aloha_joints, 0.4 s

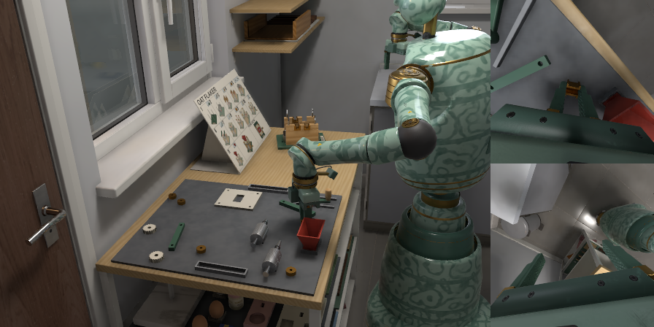R joints 115 101 -88 124 -131 132 -84, 323 -463 209, 1 0 -100, -86 50 0, 110. L joints 105 116 -115 117 104 -88 73, 249 546 24, -1 0 -100, -69 72 1, 23. Torso joints 265. Base. Camera -279 1610 772, 51 -75 -43, -84 -54 -5
[1.841, 2.018, -2.001, 2.046, 1.816, -1.531, 1.282, 0.21, 2.014, 1.756, -1.531, 2.171, -2.290, 2.312, -1.459, 1.00, 0.265, 0.000, 0.000, 0.000]

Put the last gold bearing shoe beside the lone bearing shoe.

[1.823, 2.029, -1.947, 2.065, 1.853, -1.573, 1.299, 0.00, 2.014, 1.757, -1.531, 2.171, -2.290, 2.312, -1.460, 1.00, 0.265, 0.000, 0.000, 0.000]
